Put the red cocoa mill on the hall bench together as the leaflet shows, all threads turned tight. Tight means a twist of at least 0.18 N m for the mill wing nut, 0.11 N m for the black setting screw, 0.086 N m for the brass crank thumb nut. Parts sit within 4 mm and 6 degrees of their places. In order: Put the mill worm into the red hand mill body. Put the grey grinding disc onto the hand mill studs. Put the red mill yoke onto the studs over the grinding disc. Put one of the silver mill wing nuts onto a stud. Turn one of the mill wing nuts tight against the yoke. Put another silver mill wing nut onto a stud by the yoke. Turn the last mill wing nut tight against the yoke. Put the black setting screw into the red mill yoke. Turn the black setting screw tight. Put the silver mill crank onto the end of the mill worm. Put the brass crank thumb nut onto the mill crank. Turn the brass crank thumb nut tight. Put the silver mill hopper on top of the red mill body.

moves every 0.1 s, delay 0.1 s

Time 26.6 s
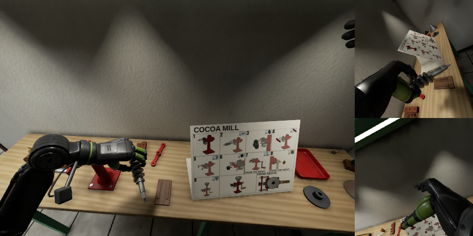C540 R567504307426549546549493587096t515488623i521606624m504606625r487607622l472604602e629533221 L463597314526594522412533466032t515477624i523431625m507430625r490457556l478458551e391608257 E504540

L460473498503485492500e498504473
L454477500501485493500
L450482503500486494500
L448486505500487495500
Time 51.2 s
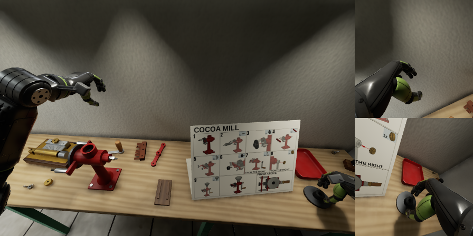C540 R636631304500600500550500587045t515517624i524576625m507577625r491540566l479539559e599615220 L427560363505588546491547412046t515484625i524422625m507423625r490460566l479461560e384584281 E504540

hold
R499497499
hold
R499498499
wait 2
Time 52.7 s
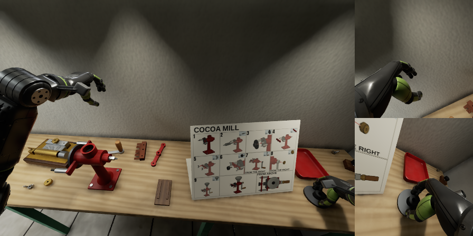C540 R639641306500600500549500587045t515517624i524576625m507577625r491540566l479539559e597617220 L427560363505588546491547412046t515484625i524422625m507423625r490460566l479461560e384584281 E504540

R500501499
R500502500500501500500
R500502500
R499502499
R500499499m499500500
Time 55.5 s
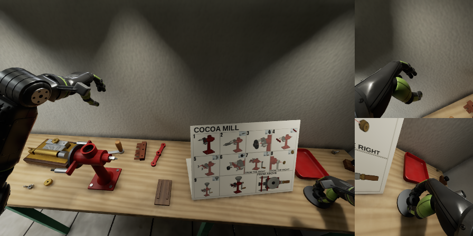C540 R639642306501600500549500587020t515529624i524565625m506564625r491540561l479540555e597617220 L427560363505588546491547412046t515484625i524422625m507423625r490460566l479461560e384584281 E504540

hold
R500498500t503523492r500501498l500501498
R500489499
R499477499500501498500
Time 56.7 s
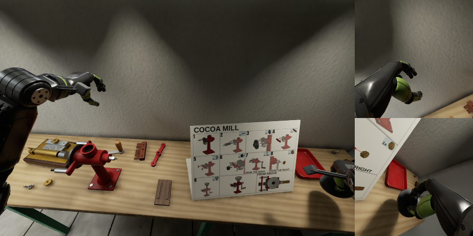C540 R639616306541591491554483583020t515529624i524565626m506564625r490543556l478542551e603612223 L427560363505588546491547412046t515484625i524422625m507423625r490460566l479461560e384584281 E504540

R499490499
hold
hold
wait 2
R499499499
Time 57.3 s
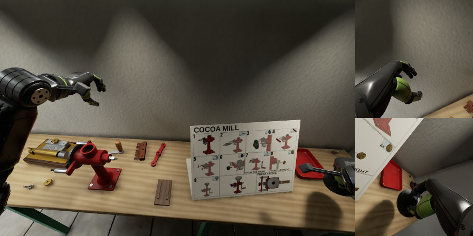C540 R639613306546588490554481582020t515529624i524565626m506563625r490543556l478542551e604611224 L427560363505588546491547412046t515484625i524422625m507423625r490460566l479461560e384584281 E504540

hold
R499499499500500499500
hold
hold
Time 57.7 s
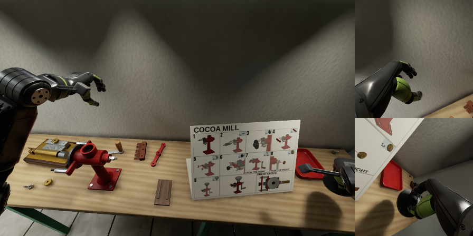C540 R639613306547588490554480582020t515529624i524565626m506563625r490543556l478542551e604611224 L427560363505588546491547412046t515484625i524422625m507423625r490460566l479461560e384584281 E504540

hold
B500501500
B499505500
B499511500
B498516500
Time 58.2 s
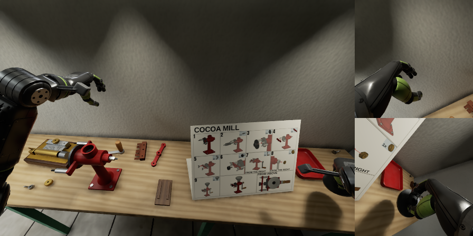C540 R639614306547588490554481582020t515529624i524565626m506564625r490543556l478542551e604611224 L427560363504588546491547412046t515484625i524422625m507423625r490460566l479461560e384584280 E504540

B497522500
B496528500
B496532500
Rt502532487i497480493 B495537501
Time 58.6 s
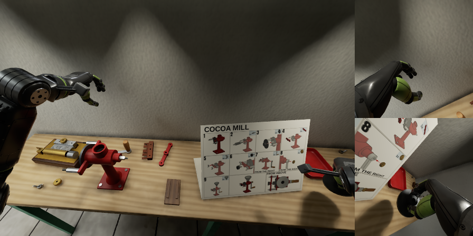C540 R638613306547588490554480582020t515529624i524565626m506563625r490543556l478542551e604611224 L426560363505588546491547412046t515484625i524422625m507423625r490460566l479461560e384584280 E504540

B494542501
B494546500
B494549500
B493553500
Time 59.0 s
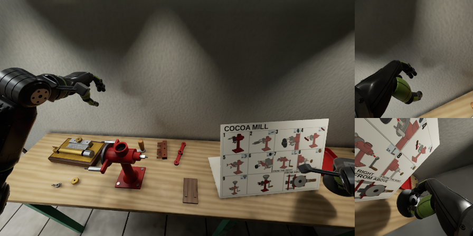C540 R639613306547588490554480582020t515529624i524564626m506563625r490543556l478542551e606611224 L427560363504588546491547412046t515484625i524422625m507423625r490460566l479461560e386584280 E504540

B492557500
B492560500
B492562501
B492564501
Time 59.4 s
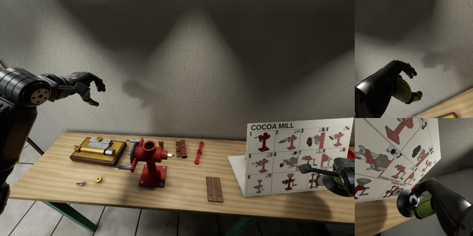C540 R639613306547588490554480582020t515529624i524564626m506563625r490543556l478542551e607611224 L427560363505588546491547412046t515484625i524422625m507423625r490460566l479461560e387584281 E504540

B491566501
B491568500
B491568500
B491568500
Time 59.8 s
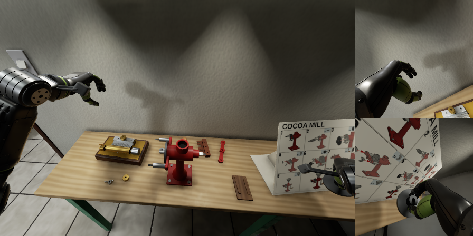C540 R639613306547588490554481582020t515529624i524564626m506563625r490543556l478542551e608611224 L427560363505588546491547412046t515484625i524422625m507423625r490460566l479461560e388584281 E504540

B491568501
B491568501
B491567501
B491565500
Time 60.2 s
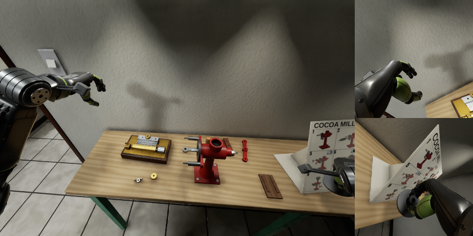C540 R639613306547588490554480582020t515529624i524564626m506563625r490543556l478542551e608611224 L427560363505588546491547412046t515484625i524422625m507423625r490460566l479461560e388584281 E504540

B492563500
B492560500
B492557501
B493554501
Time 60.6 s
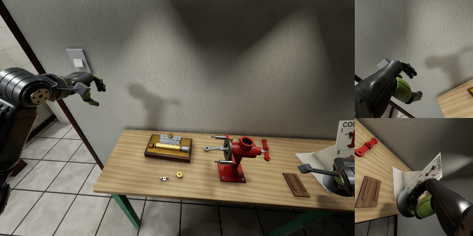C540 R639613306547588490554480582020t515529624i524564626m506563625r490543556l478542551e608611224 L427561363505588546491547412046t515484625i524422625m507423625r490460566l479461560e388584281 E504540

B494551500
B494547500
B494543500
B495538500
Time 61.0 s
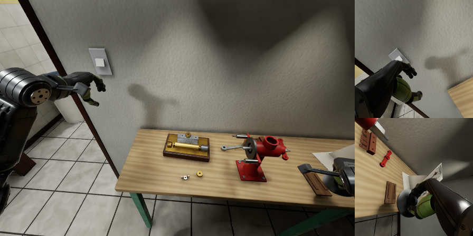C540 R639613306547588490554480582020t515529624i524564626m506563625r490543556l478542551e607611224 L427561363505588546491547412046t515484625i524422625m507423625r490460566l479461560e387584281 E504540

B496533500
B496528501
B497523500
B498518500
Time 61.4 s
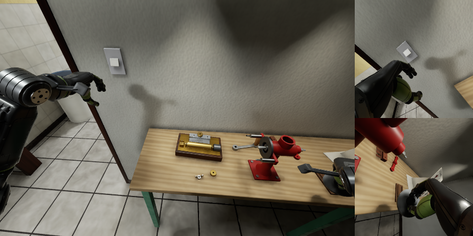C540 R639613306547588490554480582020t515529624i524564626m506563625r490543556l478542551e606611224 L427561363505588546491547412046t515484625i524422625m507423625r490460566l479461560e386584281 E504540

B498512500
B499506500
hold
hold
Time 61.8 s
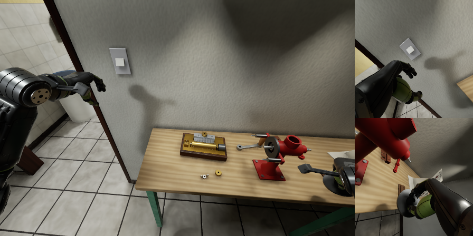C540 R639613306547588490554480582020t515529624i524564626m506563625r490543556l478542551e605611224 L427561363505588546491547412046t515484625i524422625m507423625r490460566l479461560e385584281 E504540

hold
hold
hold
R492487499501499494500
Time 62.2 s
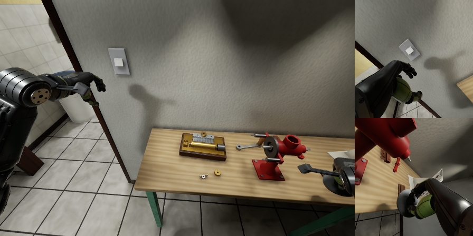C540 R639613306547588490554480582020t515529624i524564626m506563625r490543556l478542551e604611224 L427560363505588546491547412046t515484625i524422625m507423625r490460566l479461560e384584281 E504540

R485476499502497488500
R479466500503496482500
R475460500503495478500
R472457501503495477500
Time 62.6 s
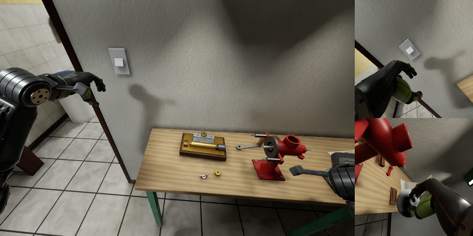C540 R633602307564576495545468583020t515529624i524564626m506563625r490543556l478542551e605610224 L427560363505588546491547412046t515484625i524422625m507423625r490460566l479461560e384584281 E504540

R470459503503495477500
R466466507502496478500
R461472511501497479500
R456480516500498481500e477517540
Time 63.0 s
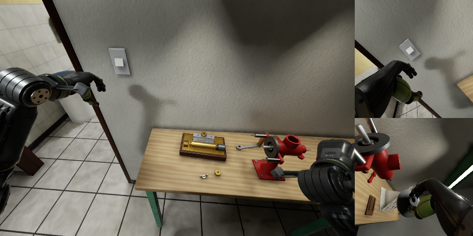C540 R617584311588547503522452585020t515529624i524564626m506563625r490543556l478542551e609607235 L427560363505588546491547412046t515484625i524422625m507423625r490460566l479461560e384584281 E504540

R453487520499500484500e454532541
R452491522498500485500e444532536
R452492521498500485500e453520531
R453494520498501486500e465508530
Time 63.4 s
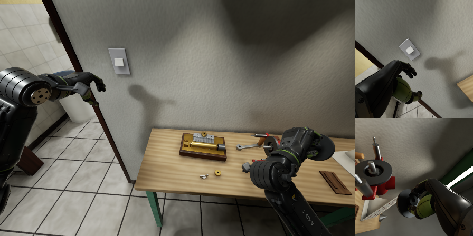C540 R599580319596528502512451586020t515529624i524564626m506563625r490543556l478542551e593617247 L427560363505588546491547412046t515484625i524422625m507423625r490460566l479461560e385583280 E504540

R454496521497501486500e470503529
R456505522495501487500e472502524
R461516523493502489500e473502519
R471529521491503492500e477503510
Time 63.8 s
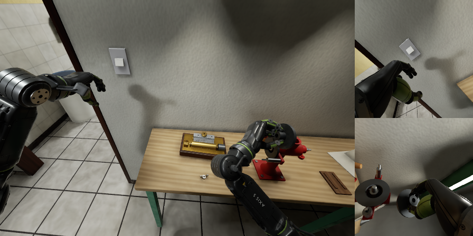C540 R577581330600506498504457590020t515529624i524564626m506563625r490543556l478542551e576620262 L427561362505588546491547412046t515484625i524422625m507423625r490460566l479461560e385583280 E504540

R481541518490504495500t504532487i496480492e481504504
R490547516489504497500
R498546514489504499500
R509530507492502500500
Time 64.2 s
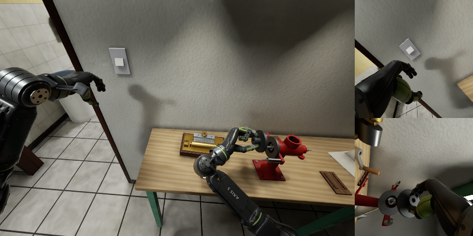C540 R572598337600499492507470595020t516529624i523565626m506563625r490543556l478542551e570621262 L427560362505588546491547412046t515484625i524422625m507423625r490460566l479461560e385583280 E504540

R516512501
R514502498499500500500
Rt501532487m500487494
hold
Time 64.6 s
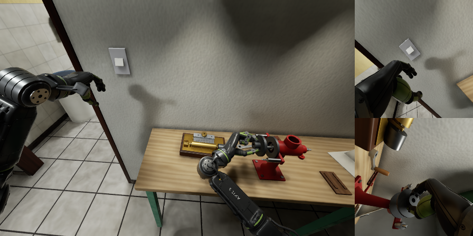C540 R576604338600499491508475596020t516529624i522565626m506562625r490543556l478542551e571622261 L427560362505588546491547412046t515484625i524422625m507423625r490460566l479461560e385583280 E504540

hold
R503502499500500498500
R506506499500500496500
hold
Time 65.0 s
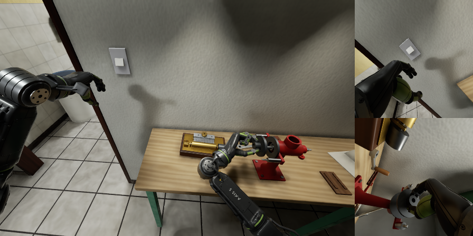C540 R577605338600497491508475597020t516529624i522565626m506563625r490543556l478542551e571622260 L427560362505588546491547412046t515484625i524422625m507423625r490460566l479461560e385583280 E504540

Rt500532487
hold
hold
hold
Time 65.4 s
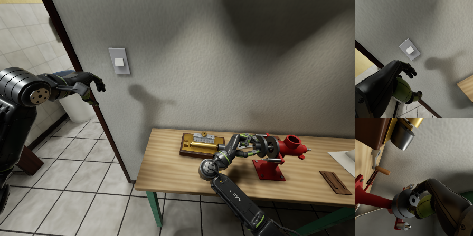C540 R577606338599495491507475597020t516529624i522564626m506563625r490543556l478542551e572622260 L427560362505588546491547412046t515484625i524422625m507423625r490460566l479461560e385583280 E504540

hold
R502498499
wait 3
R502499498
R504499498t500532487
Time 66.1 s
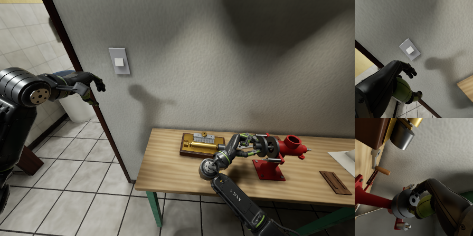C540 R578606338599495491508475597020t515529624i522564626m506563625r490543556l478542551e572622260 L427560362505588546491547412046t515484625i524422625m507423625r490460566l479461560e385583280 E504540

R505499498500499501500
R506498498
R506498498
R506499498
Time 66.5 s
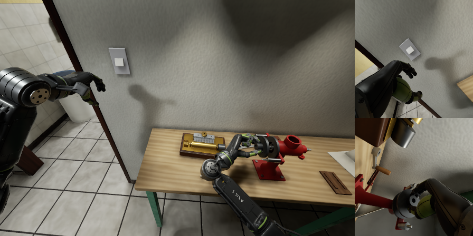C540 R579606338600496492507475597020t514529624i522564625m506563625r490543556l478542551e574622259 L427560362505588546491547412046t515484625i524422625m507423625r490460566l479461560e385583280 E504540

R506499498
R507498499
R507498499
R507498498
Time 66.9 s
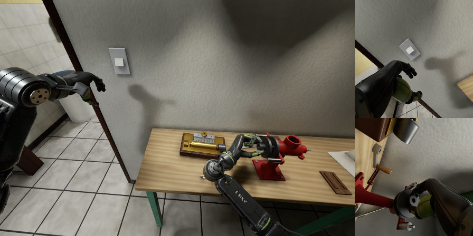C540 R582606338600496492507475597020t514529624i522564625m506563625r490543556l478542551e576622258 L427560362505588546491547412046t515484625i524422625m507423625r490460566l479461560e385583280 E504540

R507498498
R507498498
R506498498
R506498498
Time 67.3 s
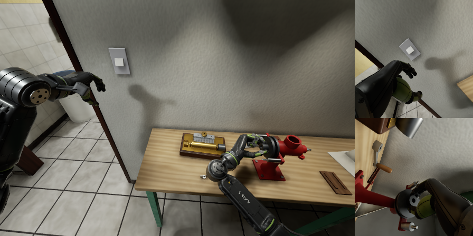C540 R584606338600496492507475597019t514529624i523564625m506563625r490543556l478542551e577621257 L427560362505588546491547412046t515484625i524422625m507423625r490460566l479461560e385583280 E504540

R506498499
R505498499
R504498498
R504498498
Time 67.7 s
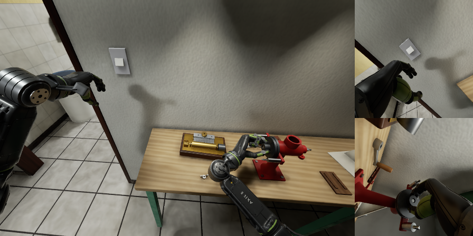C540 R586606337600496492507475597019t513529624i523564625m506563625r490543556l478542551e578621256 L427560362505588546491547412046t515484625i524422625m507423625r490460566l479461560e385583280 E504540

hold
hold
hold
hold
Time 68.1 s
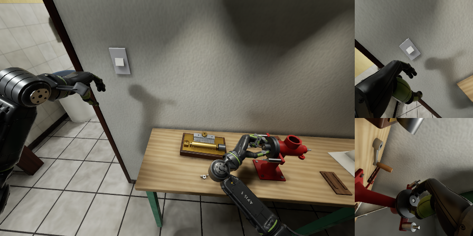C540 R586606337600496492507475597019t513529624i523564625m506563625r490543556l478542551e578621256 L427560362505588546491547412046t515484625i524422625m507423625r490460566l479461560e385583280 E504540

hold
R503498499t503529489i499483494m499488495
R502499499t501513497i500492498m500494498
Rt500499500i499500500m500501500
Rt500497500i499503500m500503500
Rt500496500i499505500m500505500
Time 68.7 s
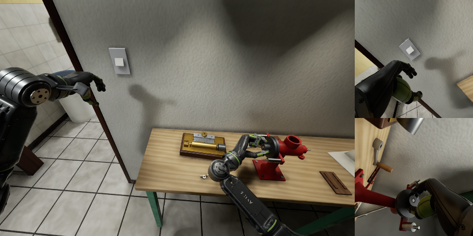C540 R586606337600496492507475597021t513528624i524564626m506563625r490543556l478542551e578621256 L427560362505588546491547412046t515484625i524422625m507423625r490460566l479461560e385583280 E504540

R501499499t500488500i499513500m500513500r500499502l500499501
R490499500500501501500t500487500i500513500r500498506l501498505e493499507
R480497502501500503500t501487500i501507500m500508500r500499505l500499503
R483486508505496511500t501497500r500499503l501498505
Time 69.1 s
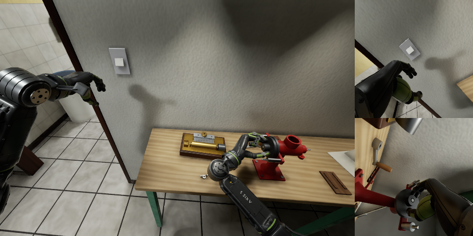C540 R584606338600496491508475597042t514518624i522576626m506574625r490542558l478541552e577621258 L427560362505588546491547412046t515484625i524422625m507423625r490460566l479461560e385584280 E504540

R494474513509492521500t501502500r500500502l500499504
R502468514510490525500r500500502
R507467514510490526500r500500502
R509468512510490526500r500500502l501500502
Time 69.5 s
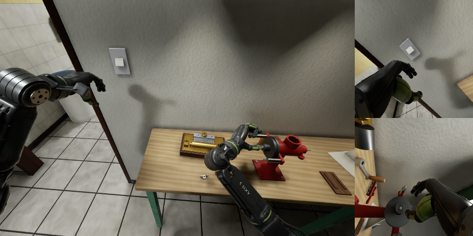C540 R580596344596527504506465593046t515516624i524577626m506577625r490541563l478539558e573620264 L427561362505588546491547412046t515484625i524422625m507423625r490460566l479461560e385584280 E504540

R509469511510489525500r500500502
R509470508509488525500r500500502e504492512
R510470506508487525500
R511472504507487525500r500499501
